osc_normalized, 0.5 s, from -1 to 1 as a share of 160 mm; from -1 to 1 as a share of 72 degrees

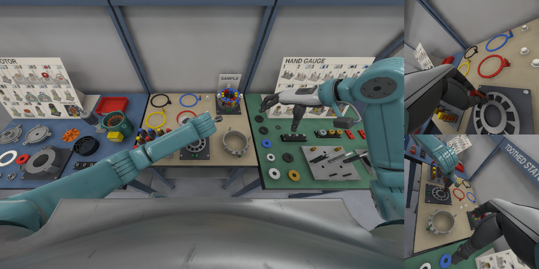R 388 -254 252, 0 0 -100, 71 71 0, 96, tips 15 -12 123, 21 106 124, 4 106 125. L 446 63 70, 4 2 -100, -69 -72 -4, 3, tips 15 -34 124, 16 -59 126, 7 -45 63. Base. Camera 109 0 613, 51 0 -86, 0 -100 0

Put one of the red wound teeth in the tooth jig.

[0.000, 0.000, 0.000, 0.000, 0.000, 0.000, -1.00, 0.000, 0.000, 0.000, 0.000, 0.000, 0.000, 0.000, 0.000, 0.000, 0.018, 0.102, 0.221, 0.000, 0.010, -0.140, 0.72, -0.002, 0.064, 0.004, -0.007, -0.068, 0.005, 0.001, 0.002, 0.019, 0.000, 0.000, 0.000]
